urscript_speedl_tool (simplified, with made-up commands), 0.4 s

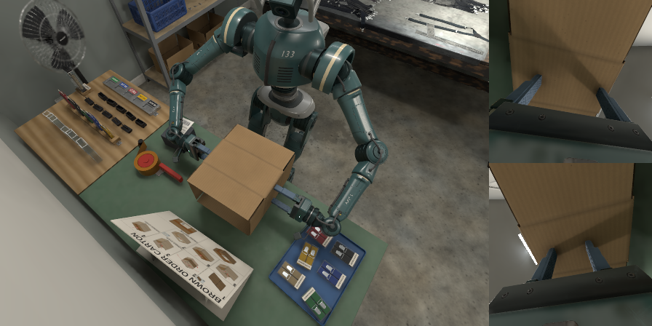R -150 811 521, 82 1 -57, 0 100 1, 56. L 91 808 358, -83 -2 56, 1 -100 -1, 105. Base. Camera 1830, -3 85 52, 100 3 0

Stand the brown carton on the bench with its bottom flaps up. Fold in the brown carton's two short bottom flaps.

right: speedl(in_tool([-0.019, -0.002, -0.041, -0.02, 0.11, -0.01]), a=5)
right: rq_move(126)
left: speedl(in_tool([0.013, 0.001, 0.035, 0.02, -0.11, -0.01]), a=5)
left: rq_move(11)
set_base([0.000, 0.000, 0.000])
